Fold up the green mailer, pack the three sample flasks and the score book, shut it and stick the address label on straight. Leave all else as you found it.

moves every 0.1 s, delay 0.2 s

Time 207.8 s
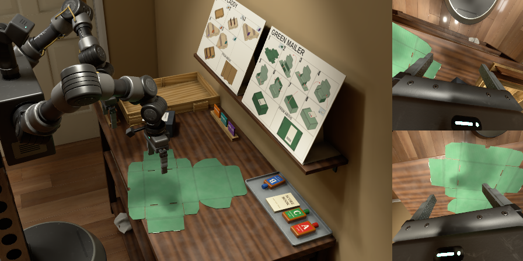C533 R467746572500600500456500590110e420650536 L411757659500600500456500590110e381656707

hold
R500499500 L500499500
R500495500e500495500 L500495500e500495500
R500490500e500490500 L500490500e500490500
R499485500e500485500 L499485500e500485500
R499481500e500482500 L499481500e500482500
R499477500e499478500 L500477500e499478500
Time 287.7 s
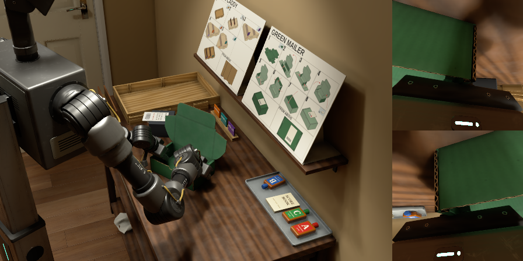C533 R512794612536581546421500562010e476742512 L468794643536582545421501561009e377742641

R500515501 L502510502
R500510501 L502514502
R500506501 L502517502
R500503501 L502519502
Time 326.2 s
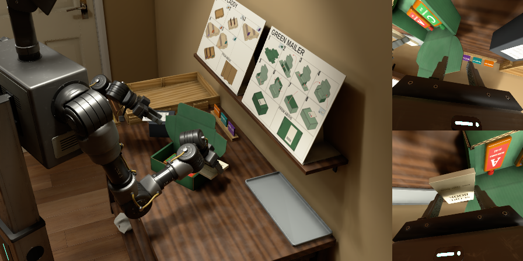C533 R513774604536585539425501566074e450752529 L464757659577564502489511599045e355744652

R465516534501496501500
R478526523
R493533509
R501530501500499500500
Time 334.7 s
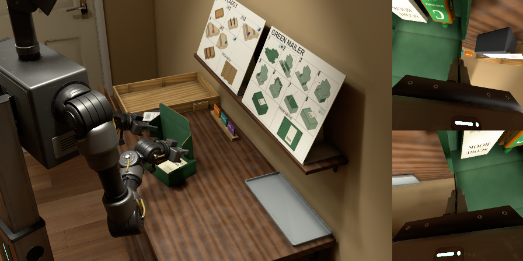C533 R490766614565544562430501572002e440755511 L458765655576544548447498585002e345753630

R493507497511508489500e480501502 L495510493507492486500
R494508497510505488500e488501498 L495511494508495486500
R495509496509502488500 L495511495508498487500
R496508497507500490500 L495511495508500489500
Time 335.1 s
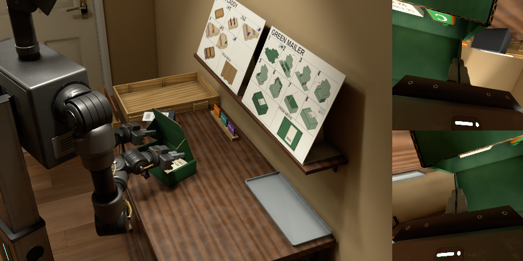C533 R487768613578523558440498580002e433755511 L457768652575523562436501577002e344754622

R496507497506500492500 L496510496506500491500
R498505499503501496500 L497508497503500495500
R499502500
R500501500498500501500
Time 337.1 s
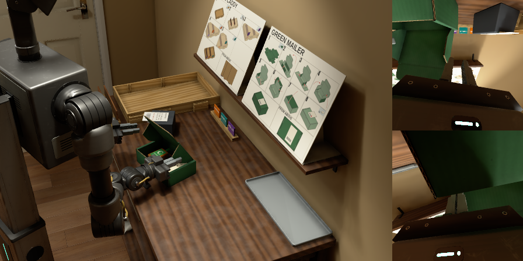C533 R485771612580504560440498580002e431755511 L440759653590518539466475591020e319745649

L509481509507515512500
L514480506507515512500
L517479504507515513500
L518478504507515513500
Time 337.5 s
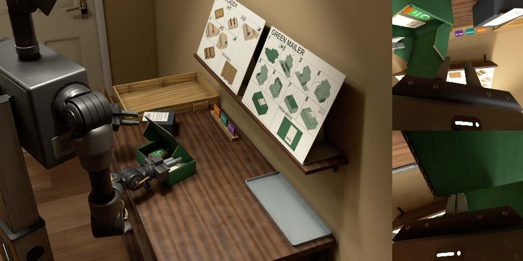C533 R485771612580504560440498580002e431755511 L443750657592533520494460592046e319732668

L517478504506515513500
L517479504506515513500
L517479504506515513500
L518481502506515513500
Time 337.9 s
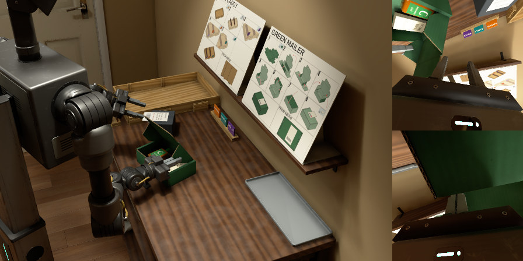C533 R485771612580504560440498580002e431755511 L450741659588547506520452586046e330715687

L518483497506514513500
L522489484507514513500
L525496470507514513500e566469504
L528502458506514513500
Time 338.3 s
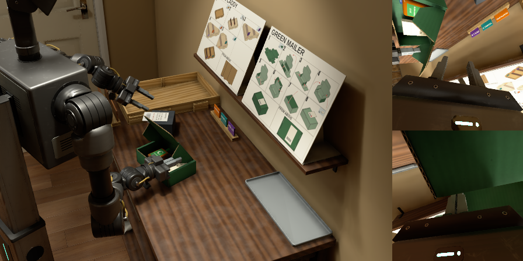C533 R485771612580504560440498580002e431755511 L457736657580560496541450576046e348699696

L529505453506514513500
L527506453506513512500
L522506458505511510500
L506509469503507506500
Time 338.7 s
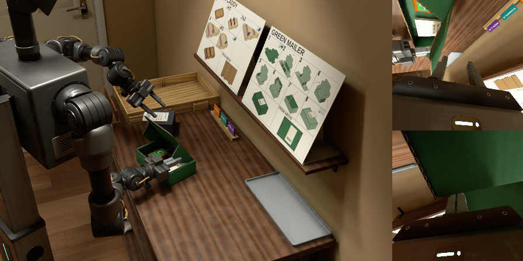C533 R485771612580504560440498580002e431755511 L469738637565575487565453560046e377690691

L491512479501503503503
L485514488
L487516490500500500505
L490521492
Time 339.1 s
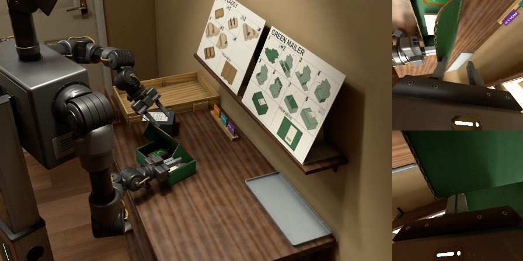C533 R485772612580502560440498580002e431755510 L467742629562577486569455556050e385691687

L494524494
L498525498
L500524501
L502521503
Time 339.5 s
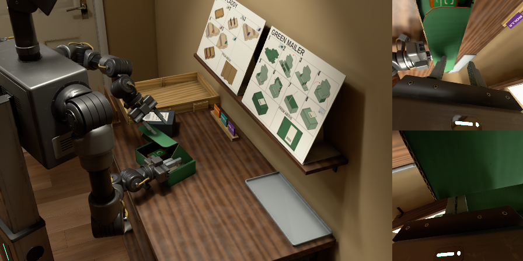C533 R485772612580502560440497580002e431755510 L466749628562577487569454556050e382698686

L503519504500500501497
L503521503e495510497
L502523502500500500492e494511497
L501516502e495509498
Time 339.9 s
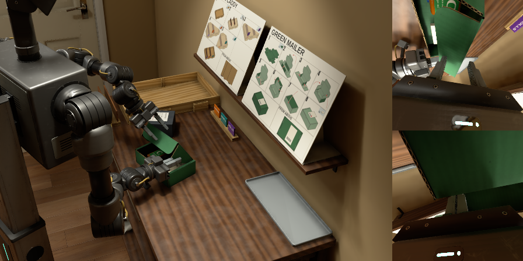C533 R485772612580504560440497580002e432755511 L467756628562577486569455556047e380702684

hold
hold
hold
R500500500500501500518
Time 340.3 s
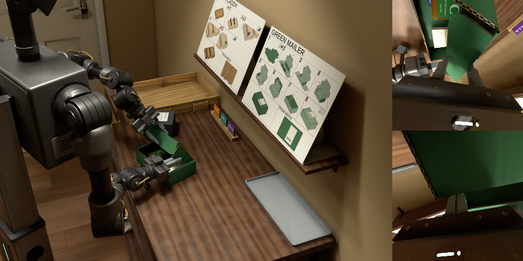C533 R485772612580503560440498580002e432756511 L468759629562577486569454556043e379704684

R498500498
R487499490
R475499479 L500503502500500501495
R474499464499500500500 L499503500
R483498456497500500500 L497505498500499500490
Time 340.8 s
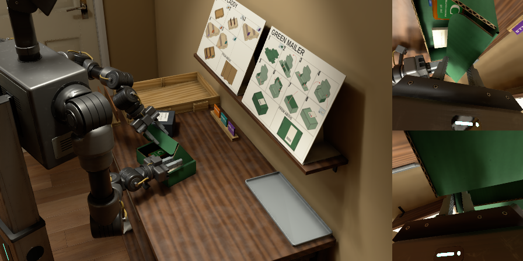C533 R482771609580503559441498580020e428755507 L467760629562577486569454556043e379704684

R499494463492502499500 L493509495501499499500
R512491476486504497500 L490513493502500497497
R519489485482506496500e507499498 L488517491503500496500
R519490489481506496500 L488519491504500495497
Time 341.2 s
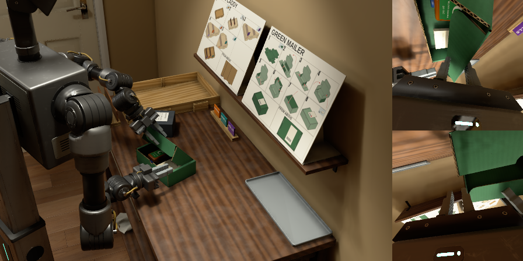C533 R478769593582509557443508582020e426753494 L465762627564576487568452555032e377707683

R519489489481506496500 L490519493504500496500
R519489489481506497500e492502509 L491518494503500496497
R520489489481506497500e482502512 L493515496
R522490490481506496504e483502516 L494513496501500499516
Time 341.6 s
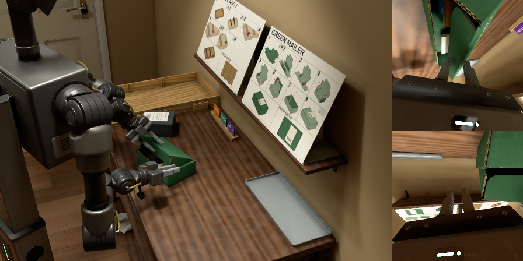C533 R485765589586517548449530581020e427754496 L462769624568573491565446553029e370715681

R529492493481506496500e493502521 L494509497499500501500
R536495496481506497500e498503527 L493508495498499504534
R544498500481506497500e508504532 L493506495497499504500
R548501502481506497500 L493505494497500504500
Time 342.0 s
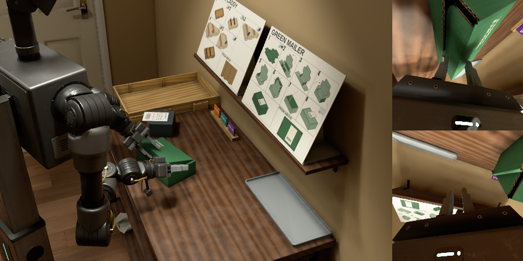C533 R497761585591525533459556572024e423755504 L459774622568573491565446553059e368718679

R551500503481506496500 L495504496
R550500502481506496500 L497504498499500501500
R550500502481506497500e522497536 L497509497
R551500503481506497500e522495537 L496514497
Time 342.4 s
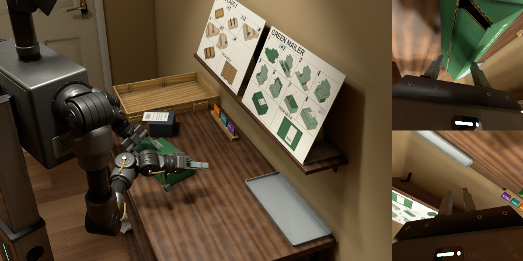C533 R518762586595526518468576557024e433755518 L457775620565575489567450555065e368719679

R550500503481505497500 L496516497
R549500503481505497500 L497517497
R543500502484505498500 L498514498
R534499502487504498500 L498511499
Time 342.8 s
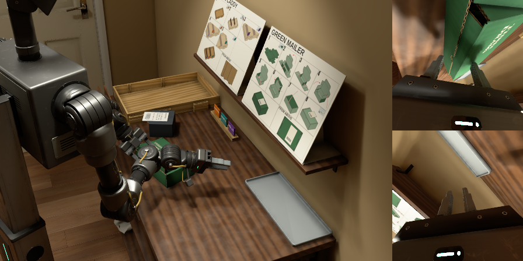C533 R538762588597525504476590536024e444753531 L456781620565575489567450555065e366722677

R519499501 L499508499
R506499500 L499507500
R500500499500500500500
hold
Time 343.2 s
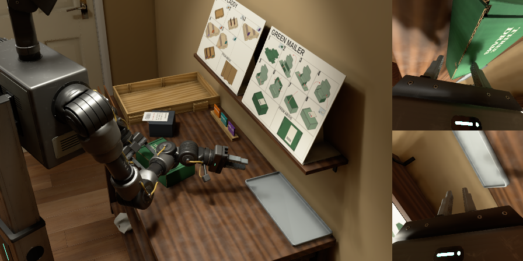C533 R548762588597523497478594526024e451750537 L456784619565575489567450555065e365723676

hold
hold
hold
L499495500
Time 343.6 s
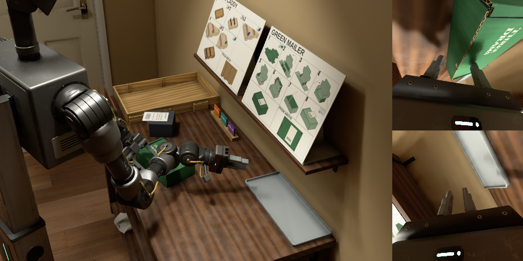C533 R548762588597523497478594526024e451750537 L456784619566575489567449555065e365723676

L499487500
L500472500e509486509
L500462501e513480512
L498460503e513477513
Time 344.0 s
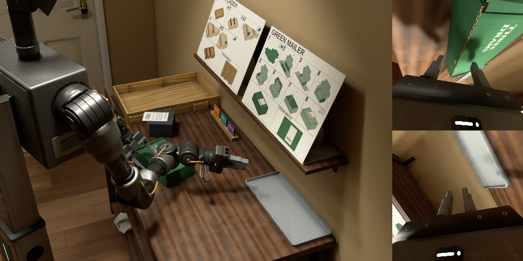C533 R548762588597523497478594526024e451750537 L455776619565575489567450555064e366721678

L496463505
L496472506
L497480505
L498490503
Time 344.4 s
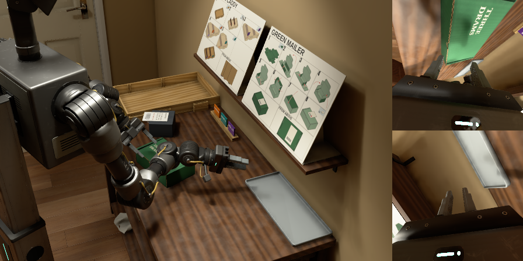C533 R548762588597523497478594527024e451750537 L454763621565575489567450555064e370712683

hold
hold
hold
hold
hold
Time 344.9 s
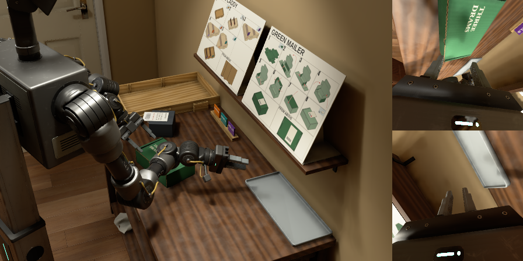C533 R548762588597523497478594527024e451750537 L454761622565575489567450555064e371710684

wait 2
L500499500 B499500503
B497500510
B493500521
R498499501 B488500532
B485499543
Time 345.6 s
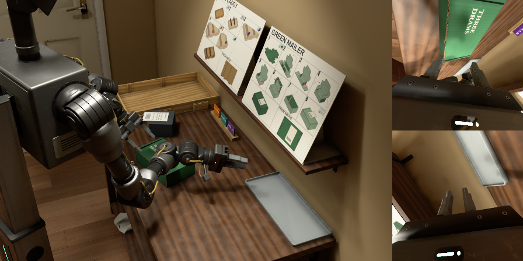C533 R546762593597523500477594526024e450750539 L451761623565575491565450557064e366710683

R498498501 B482499552
L498500500 B479499559
B476499566
R499499500 B474498572
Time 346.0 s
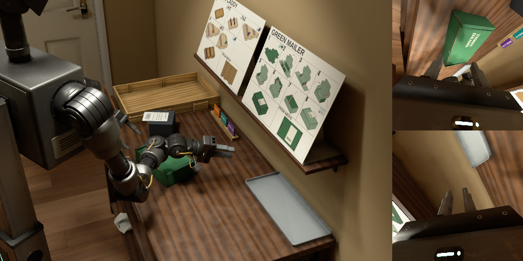C533 R532762614596523515474594522024e445750546 L433761629566575501556450566064e341710675

R499499500 B473498578
L498499500 B472498578
B472498578
L501500500 B472498579
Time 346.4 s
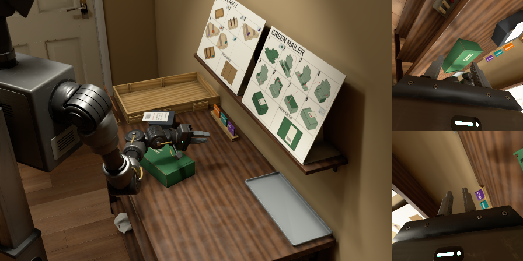C533 R506761639590523536470594516024e437750554 L406761632564575515540450577064e306710656

B474498576
B475498572
B477498566
B480499558
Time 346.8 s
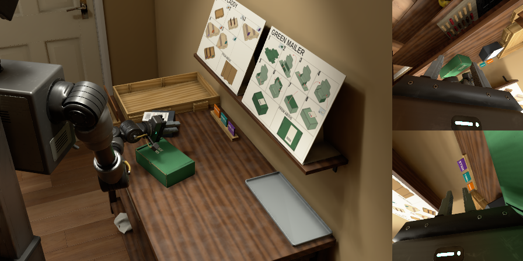C533 R471761660578523558467594508024e427750560 L376761629558575531519450585064e276710630

B483499548
R502501500 L502500500 B486499540
R502501500 B490499530
B494499519
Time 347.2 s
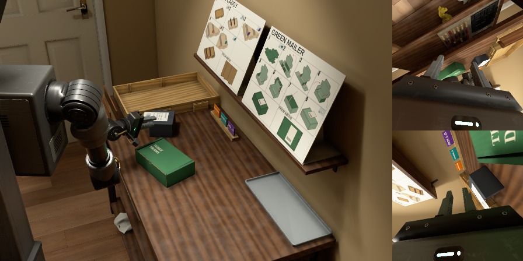C533 R452761667571523567466594504024e420750563 L362761624554575538508450586064e260710609

R501501500 L501500501
R502501500
hold
hold
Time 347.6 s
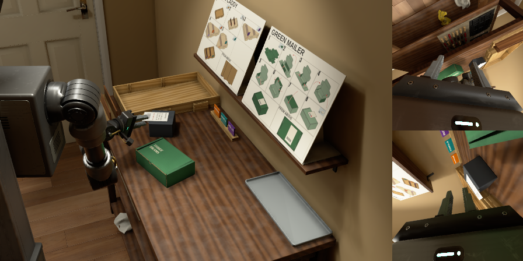C533 R448761668569523569466594502024e419750563 L359761622553575540506450586064e257710605

L500500500
hold
hold
hold
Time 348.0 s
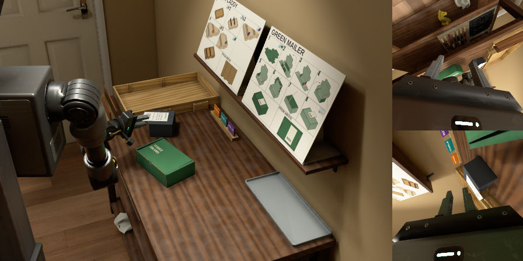C533 R448761668568523569466594502024e419750563 L359761623553575540506450586064e257710605

hold
L500500499
L500500500 B500500500
R494505506 L500500500
